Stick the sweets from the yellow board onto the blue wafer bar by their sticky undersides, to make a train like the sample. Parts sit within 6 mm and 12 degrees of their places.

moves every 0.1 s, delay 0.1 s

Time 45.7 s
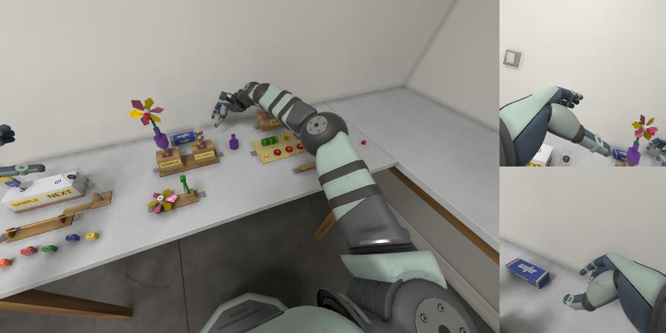C548 R468603399442579478464500593029t513511605i512567605m505537563r492533555e539559322 L400554307551526582574537443080t513510603i518411604m503411605r489410602e380579190 E480548

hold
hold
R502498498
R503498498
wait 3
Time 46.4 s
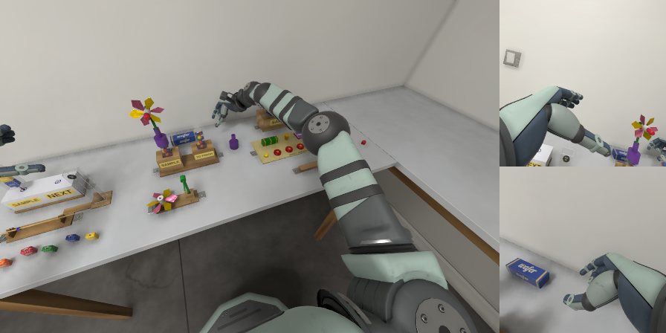C548 R468602399442579478464500593029t513511605i512567605m505537563r492533555e540559322 L400554307551526582574537443080t513510603i518411604m503411605r489410602e380579190 E480548

R491500495
R480500491
R469500488
R464500487500499500500
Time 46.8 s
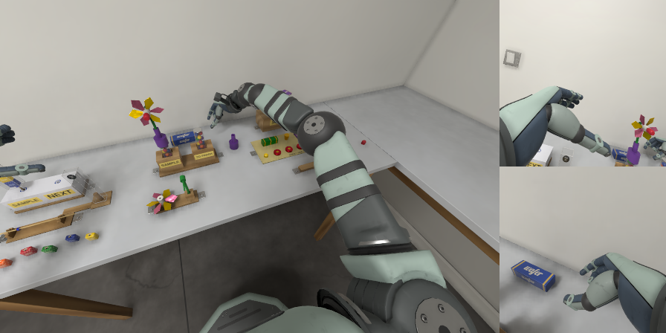C548 R462603397442579478464500593029t513511605i512567605m505537563r492533555e537559322 L400554307551526582574537443080t513510603i518411604m503411605r489410602e380579190 E480548

R466500487
R472500489
R480499492
R487500493
